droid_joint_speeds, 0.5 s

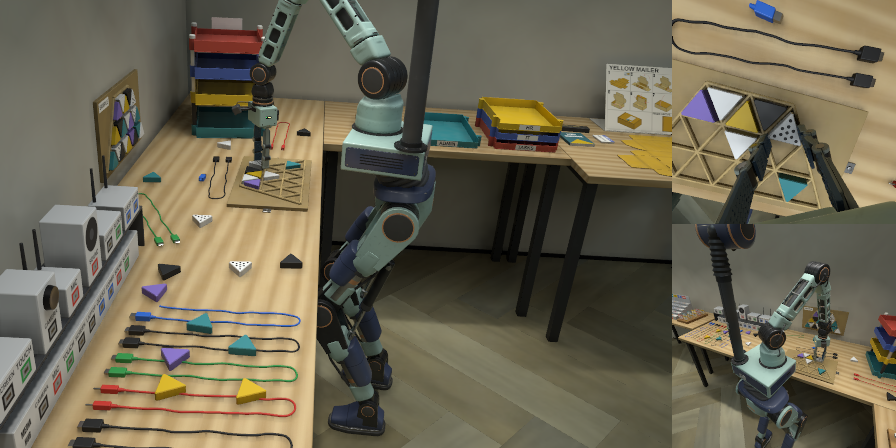R joints 23 38 8 123 -13 21 -47, 412 -111 53, 0 0 -100, 68 -73 0, 46. Torso joints 360. Base. Camera -204 1808 788, 16 -89 -43, -97 -21 7

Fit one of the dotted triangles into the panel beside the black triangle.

[-0.02, 0.05, -0.02, 0.00, -0.01, -0.05, 0.01, 0.59, 0.000, 0.000, 0.000, 0.000]
